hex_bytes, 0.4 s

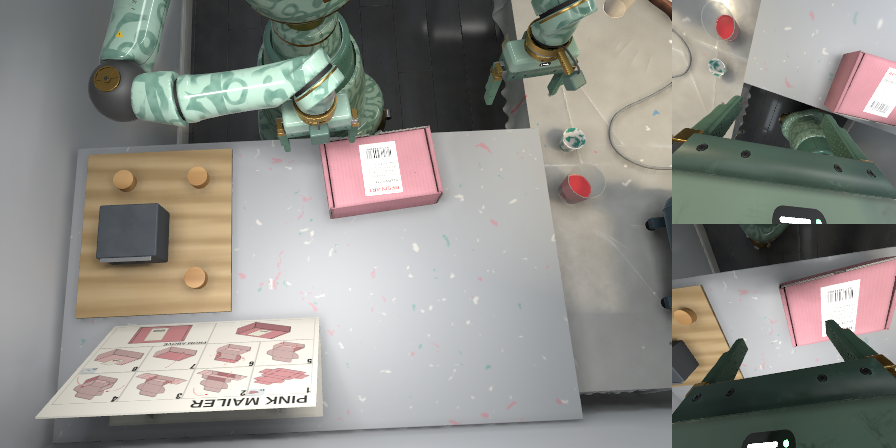R -41 892 393, 0 100 -2, 99 0 15, 110. L 332 871 477, 2 99 -13, -99 0 -16, 110. Base. Camera 1086, -1 97 25, 100 1 0

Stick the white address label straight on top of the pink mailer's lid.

89D6F87B980080080000B800800800800800800000800800800
